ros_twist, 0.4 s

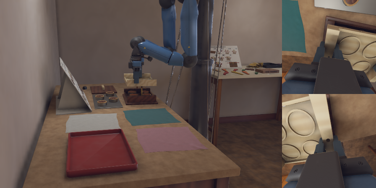R 294 -65 146, 0 0 -100, 0 -100 0, 26. L 342 137 146, 0 0 -100, 0 -100 0, 26. Base. Camera 546 1728 460, -14 -96 -24, -99 14 1

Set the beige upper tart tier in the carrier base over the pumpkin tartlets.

right_twist: {linear: {x: 0.000, y: 0.000, z: -0.014}, angular: {x: 0.00, y: 0.00, z: 0.00}}
right_gripper: {position: 0.000}
left_twist: {linear: {x: 0.000, y: 0.000, z: -0.014}, angular: {x: 0.00, y: 0.00, z: 0.00}}
left_gripper: {position: 0.000}
cmd_vel: {linear: {x: 0.000, y: 0.000}, angular: {z: 0.000}}
